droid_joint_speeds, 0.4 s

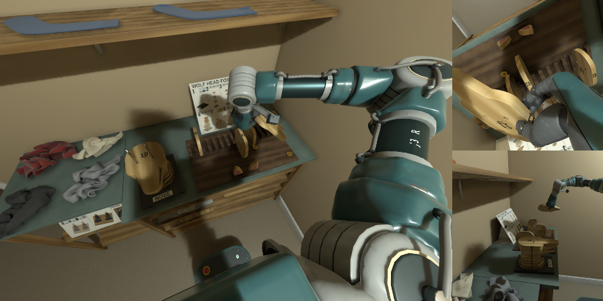R joints 106 59 -106 121 68 -91 -49, 496 -284 338, 46 -77 -45, -2 50 -87, 11, tips 15 32 124, 23 58 126, 6 58 124, -10 43 56, -22 42 50. Torso joints 806. Base. Head -20 53. Camera 123 -31 718, 56 -20 -80, -34 -94 0

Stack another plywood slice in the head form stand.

[0.04, -0.80, -0.32, 0.17, -0.04, -0.59, 0.71, 1.00, -0.003, -0.001, 0.000, 0.000, 0.000, 0.000, 0.000, 0.000, 0.000, 0.000, 0.000, 0.000, 0.000, 0.000, 0.000, 0.001, 0.000, 0.000, 0.000, 0.00, 0.00]
